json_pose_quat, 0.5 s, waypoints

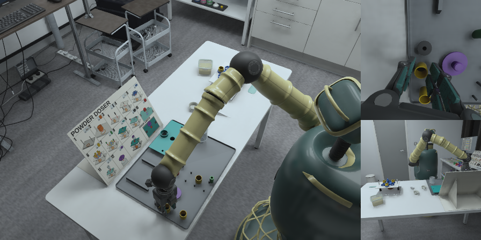R 520 370 39, 0 0 -100, -24 -97 0, 35. Base. Camera 160 798 1185, 37 -55 -75, -84 -55 -1
{"arm": {"position": [0.520, 0.370, 0.039], "rotation": [0.001, 0.992, -0.123, 0.001], "gripper": 0.035}, "base": [0.000, 0.000, 0.000]}

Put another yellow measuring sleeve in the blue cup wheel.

{"arm": {"position": [0.519, 0.370, 0.036], "rotation": [0.000, 0.992, -0.123, 0.001], "gripper": 0.019}}
